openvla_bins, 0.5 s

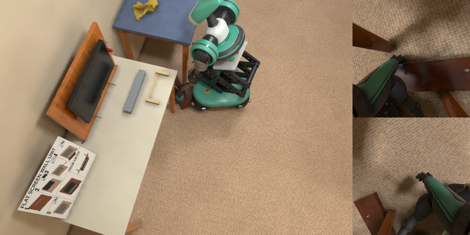R 187 -565 2498, -48 76 44, 34 -30 89, 96, tips 15 -36 107, 21 130 107, 4 130 108, -12 131 104, -31 125 83. L 51 -231 2478, 34 -22 91, 52 -76 -38, 96, tips 15 36 106, 21 -130 107, 4 -131 108, -10 -134 102, -31 -125 83. Base. Camera 2302, -2 -36 -93

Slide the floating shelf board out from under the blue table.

128 128 128 128 128 128 255 128 128 128 128 128 128 128 128 128 128 128 128 128 128 128 128 128 128 128 128 128 255 128 128 128 128 128 128 128 128 128 126 131 129 128 128 128 115 118 131
